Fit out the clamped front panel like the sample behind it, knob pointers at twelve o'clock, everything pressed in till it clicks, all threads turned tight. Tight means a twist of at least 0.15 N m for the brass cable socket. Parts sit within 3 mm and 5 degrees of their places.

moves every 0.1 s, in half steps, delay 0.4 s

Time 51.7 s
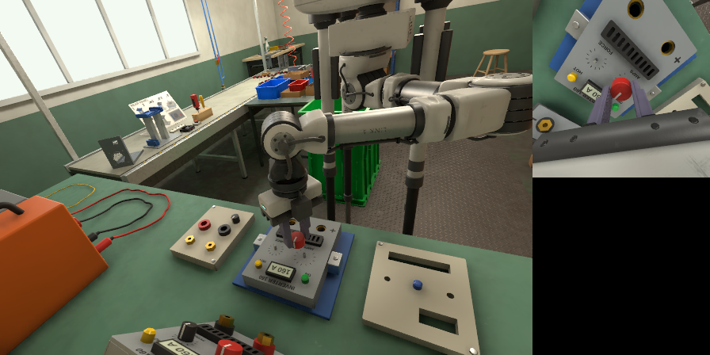C530 R504598344499600501590501544031e594544354

hold
R500504500
R500510500
R501514501
R501514501
R501514499
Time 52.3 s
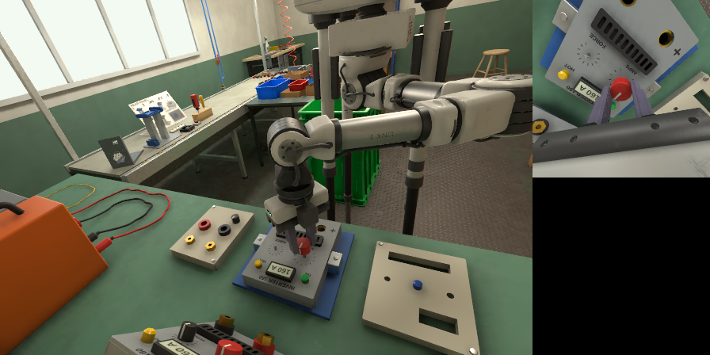C530 R505599343500600500590500544031e594544354

R501512499
R500508500
hold
hold
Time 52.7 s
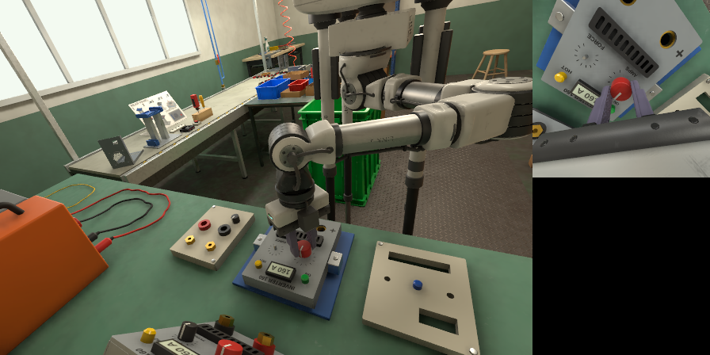C530 R505602343500600500590500544031e594546354

hold
R500506500
R500512500
R500518500
R500518500
